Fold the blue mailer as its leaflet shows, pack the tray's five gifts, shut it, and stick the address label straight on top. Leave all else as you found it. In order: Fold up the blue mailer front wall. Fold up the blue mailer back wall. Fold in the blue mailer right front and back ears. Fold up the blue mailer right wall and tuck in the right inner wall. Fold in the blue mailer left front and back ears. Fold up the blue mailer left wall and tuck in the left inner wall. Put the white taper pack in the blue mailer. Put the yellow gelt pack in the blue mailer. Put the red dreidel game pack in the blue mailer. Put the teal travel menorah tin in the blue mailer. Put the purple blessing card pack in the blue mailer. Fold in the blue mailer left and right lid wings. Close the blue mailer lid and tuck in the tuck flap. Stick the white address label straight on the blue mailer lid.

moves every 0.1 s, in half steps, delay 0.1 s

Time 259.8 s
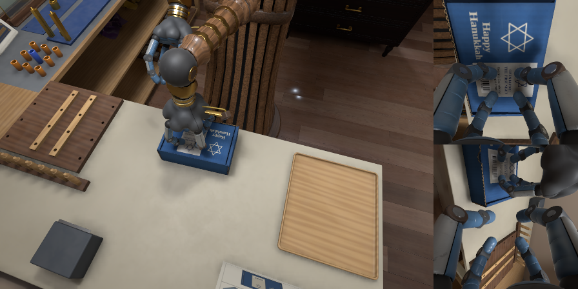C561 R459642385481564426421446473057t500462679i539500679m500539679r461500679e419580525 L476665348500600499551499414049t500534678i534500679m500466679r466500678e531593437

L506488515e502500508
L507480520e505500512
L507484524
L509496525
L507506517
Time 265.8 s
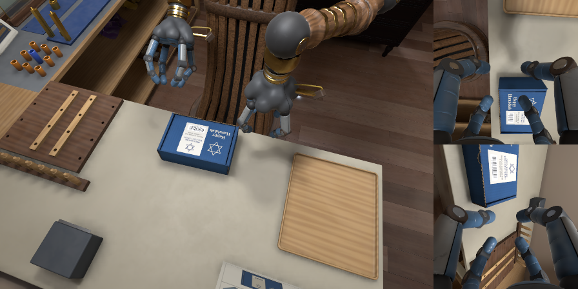C561 R459642385482565426420446473057t500462679i539500679m500539679r461500679e419580525 L531646349500600500551500414080t500549679i550500679m500450679r450500679e607595417

done
